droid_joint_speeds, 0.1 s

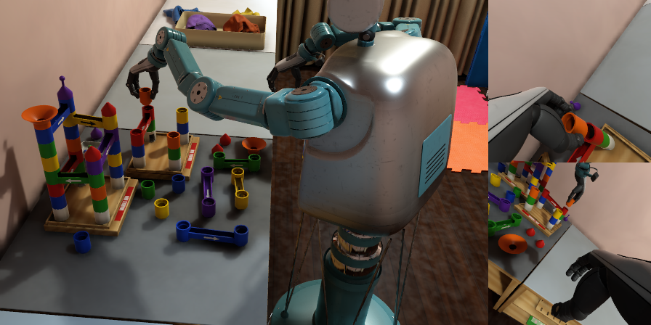R joints 69 73 -69 127 62 -55 28, 460 -251 899, 0 0 -100, 87 50 0, 57, tips 15 11 124, 21 82 126, 4 83 126. L joints 81 0 -40 44 12 -80 46, 726 134 933, -1 0 -100, -94 -34 1, 30, tips 15 -23 124, 22 -69 125, 4 -68 125. Torso joints 255. Base. Camera -381 1066 1663, 50 -66 -57, -78 -63 4

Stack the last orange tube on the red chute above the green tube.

[0.00, 0.00, 0.00, 0.00, 0.00, 0.00, 0.00, 0.40, 0.000, 0.000, 0.000, 0.000, 0.000, 0.000, 0.000, 0.000, 0.000, 0.00, -0.03, -0.01, -0.04, -0.01, 0.03, 0.01, 0.84, 0.000, 0.000, 0.000, 0.000, 0.000, 0.000, 0.000, 0.000, 0.000, 0.000, 0.000, 0.000, 0.00]
